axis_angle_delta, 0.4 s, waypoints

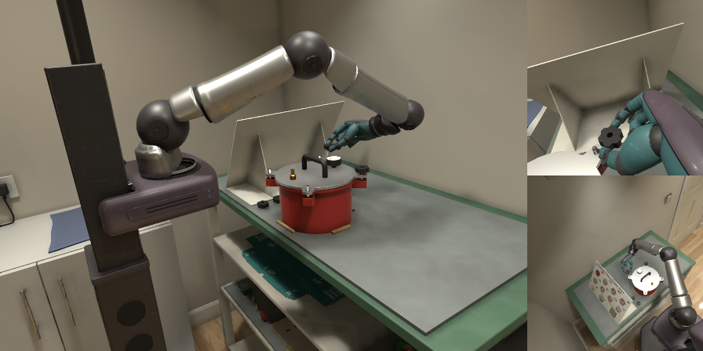R 550 7 178, -69 41 -60, 43 89 12, 18, tips 17 24 124, 16 69 125, 7 45 63, -10 43 56, -22 42 50. Base. Camera -138 -818 471, 45 83 -33, 86 -50 -8

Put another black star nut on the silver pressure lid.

position: -0.4 -0.2 0.0; rotation: 0.03 0.16 0.99 1.1; gripper: 0.3; thumb: 0.0 0.8 -0.1; index: 0.0 -0.8 -0.2; middle: 0.0 0.0 0.0; ring: 0.0 0.0 0.0; little: 0.1 0.0 0.0
base: 0.0 0.0 0.0
